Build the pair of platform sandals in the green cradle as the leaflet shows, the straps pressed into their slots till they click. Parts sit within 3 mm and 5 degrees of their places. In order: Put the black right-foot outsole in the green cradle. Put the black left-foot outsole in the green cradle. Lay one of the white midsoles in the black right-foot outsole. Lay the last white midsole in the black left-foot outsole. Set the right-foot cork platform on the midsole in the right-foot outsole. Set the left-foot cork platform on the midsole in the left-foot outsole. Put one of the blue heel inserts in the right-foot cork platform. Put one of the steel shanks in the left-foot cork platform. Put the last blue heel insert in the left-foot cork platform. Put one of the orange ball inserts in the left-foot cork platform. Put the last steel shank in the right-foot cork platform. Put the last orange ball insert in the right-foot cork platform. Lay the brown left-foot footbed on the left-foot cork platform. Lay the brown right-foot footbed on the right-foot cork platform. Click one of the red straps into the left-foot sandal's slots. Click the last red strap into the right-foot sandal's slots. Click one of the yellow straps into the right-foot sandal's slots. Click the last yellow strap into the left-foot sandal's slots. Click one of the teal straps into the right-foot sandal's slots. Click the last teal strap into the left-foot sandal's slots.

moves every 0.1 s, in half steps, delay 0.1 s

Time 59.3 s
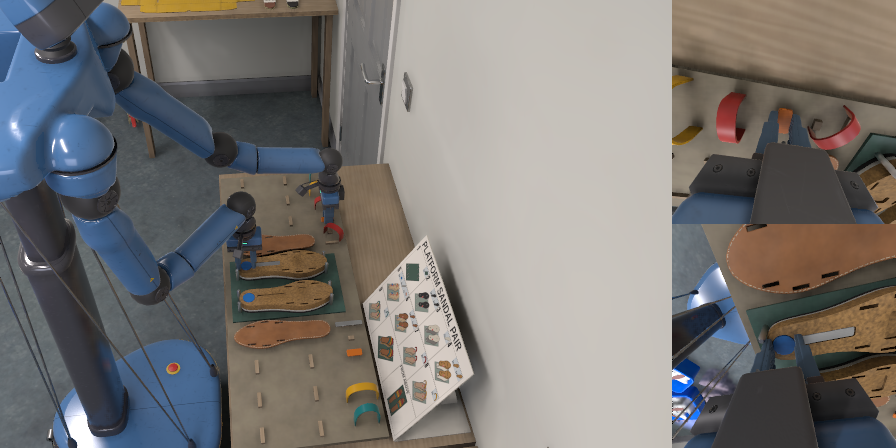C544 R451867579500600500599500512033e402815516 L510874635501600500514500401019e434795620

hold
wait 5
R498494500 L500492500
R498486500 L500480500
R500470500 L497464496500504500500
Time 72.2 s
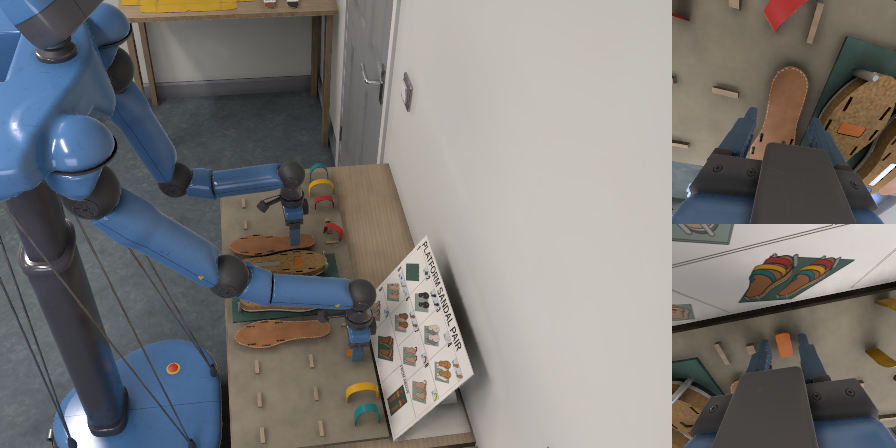C544 R527874511500600500513500401040e451794506 L483865609500600500520500402074e403813608

hold
R498500500502500500460
hold
hold
hold
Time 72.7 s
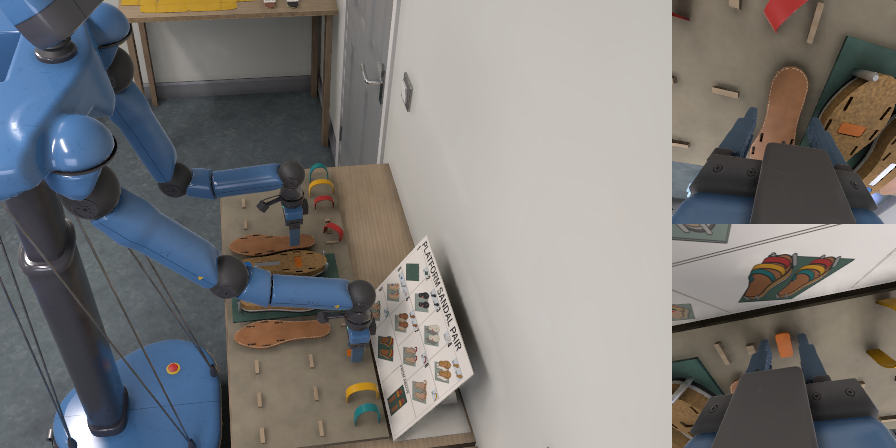C544 R527874511500600500513500401040e450794505 L483865609500600500520500402074e403813608

hold
hold
hold
hold
R498486500500498500500
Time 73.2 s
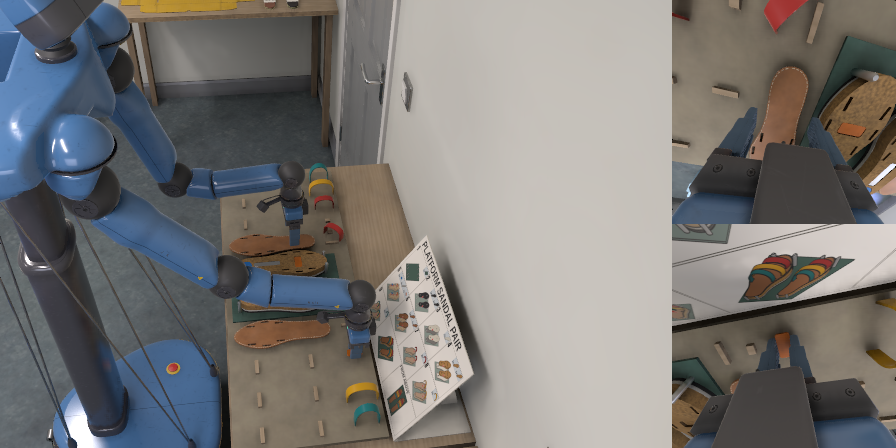C544 R527874511500600501513501401018e450794505 L483865609500600500520500402074e403813608

R495470505500494500500
R480460524500474500500
R462458546500452500500
R448470566498434500500
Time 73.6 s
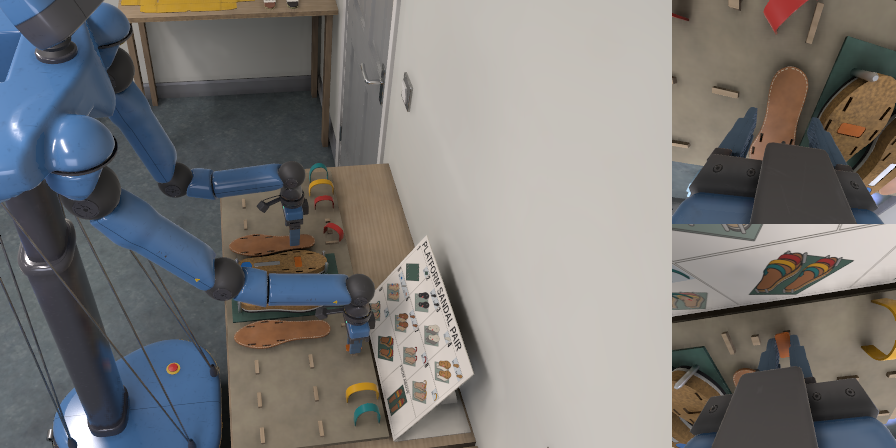C544 R525869514500600501522501402018e447797506 L483866609500600500520500402074e403813608

R438482578498422500500
R435492581500416500500
R435496581500416502500
R435498582500416502500
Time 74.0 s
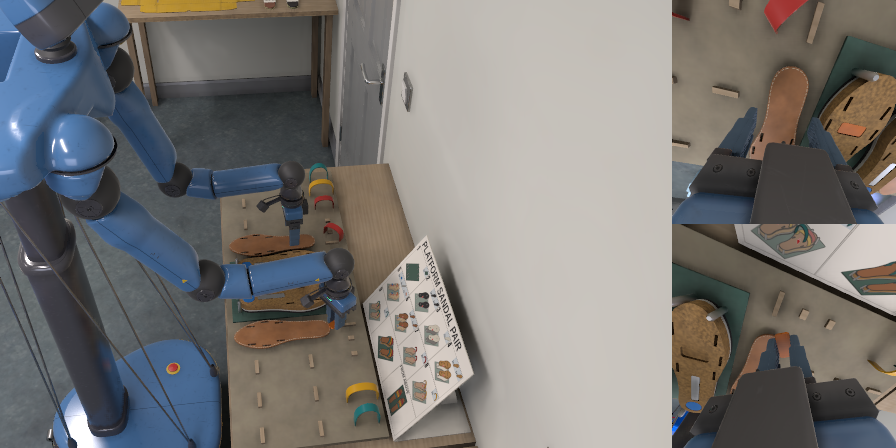C544 R513864529501600500570499429018e435805511 L483865609500600500520500402074e403813608

R435498582500416500500
R438498578500420500500
R442498569500428502500
R457498551500446502500
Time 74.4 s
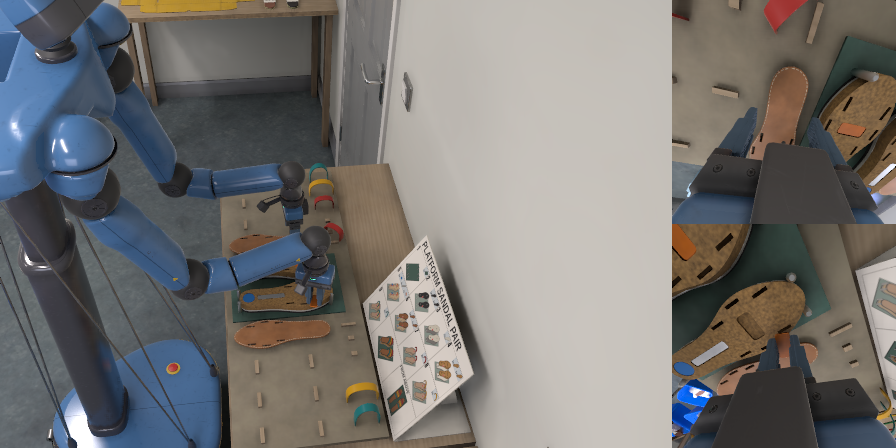C544 R499864547501600499599499485018e425809516 L483865609500600500520500402074e403813608

R474500532500466500500
R489504515500484500500
R496506503
R500504500
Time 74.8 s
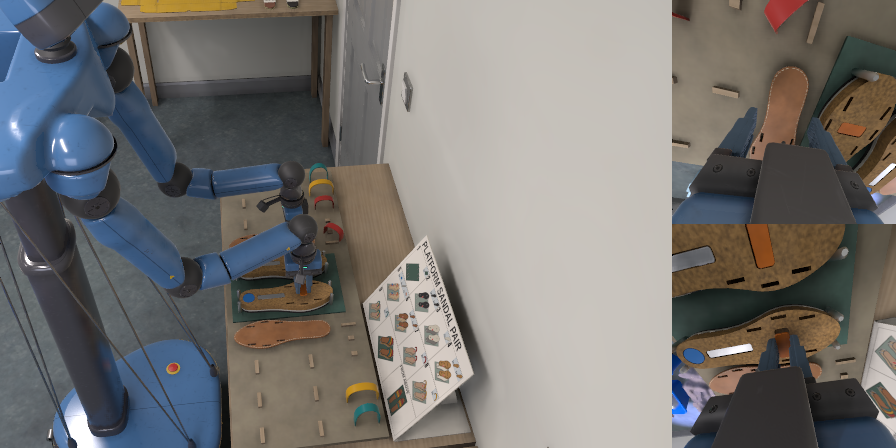C544 R492864555500600499599500514018e422810518 L483865609500600500520500402074e403813608

R500504500
hold
hold
hold
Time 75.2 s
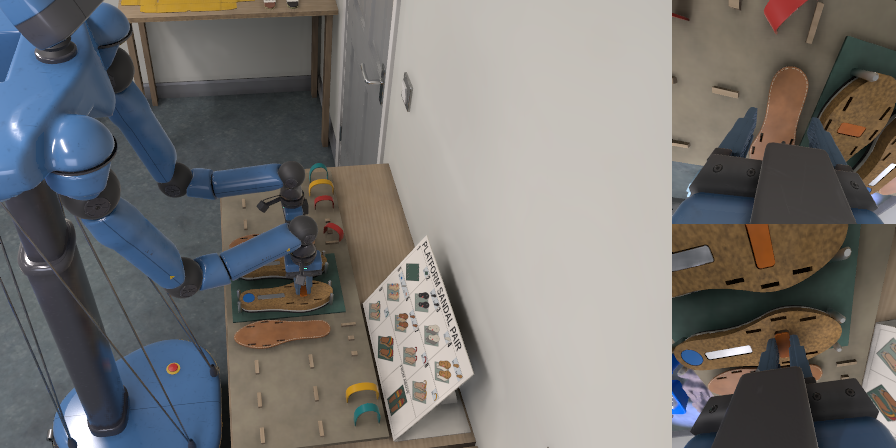C544 R492865555500600499599500513018e422810518 L483865609500600500520500402074e403813608

hold
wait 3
R500506498 L502508500
R498510498502500502500 L502518500
R498510500 L502530500
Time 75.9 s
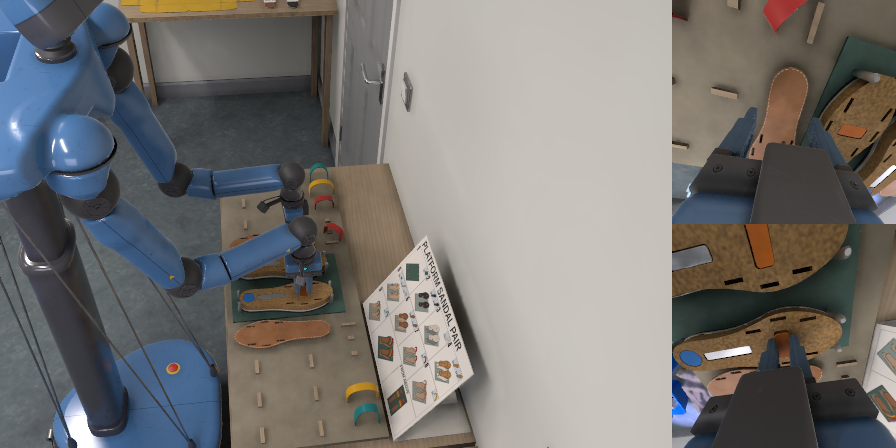C544 R492866555500600500599500513018e422810518 L483867609500600500520500402074e403813608

R500508500500500500500 L500536500
L500530500
L498518500
L500508500
